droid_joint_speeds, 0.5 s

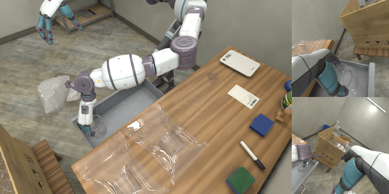R joints 142 18 -78 82 -111 92 -119, 855 66 1141, 0 0 -100, 100 0 0, 119, tips 21 -14 152, 30 130 154, 6 130 155. L joints -52 144 79 68 69 -77 81, 966 304 790, -14 -12 -98, -70 -69 18, 86, tips 21 -8 154, 30 -115 157, 5 -114 154. Torso joints 280. Camera 1011 771 1544, -39 -43 -81, -75 67 1

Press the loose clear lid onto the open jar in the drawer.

[0.00, 0.00, 0.00, 0.00, 0.00, 0.00, 0.00, 0.00, 0.000, 0.000, 0.000, 0.000, 0.000, 0.000, 0.000, 0.000, 0.000, -0.06, 0.02, 0.02, -0.03, -0.04, 0.03, 0.01, 0.40, 0.000, 0.000, 0.000, 0.000, 0.000, 0.000, 0.000, 0.000, 0.000, -0.001]
